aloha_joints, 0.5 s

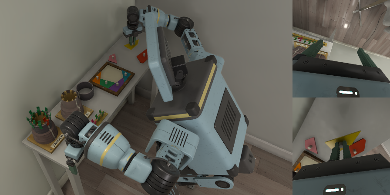R joints 131 62 -81 86 91 -103 -116, 561 -431 72, 0 0 -100, -63 -78 0, 11. L joints 51 133 3 99 135 -99 9, 370 470 283, 0 0 -100, 0 100 0, 110. Torso joints 238. Base. Camera 5 883 1267, 20 -61 -77, -93 -37 5
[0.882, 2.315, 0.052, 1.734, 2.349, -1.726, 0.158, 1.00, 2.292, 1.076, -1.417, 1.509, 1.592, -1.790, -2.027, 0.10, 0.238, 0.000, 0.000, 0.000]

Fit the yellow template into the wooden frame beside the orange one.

[0.879, 2.307, 0.052, 1.741, 2.343, -1.725, 0.163, 1.00, 2.289, 0.948, -1.428, 1.512, 1.601, -1.774, -1.068, 0.00, 0.240, 0.000, 0.000, 0.000]
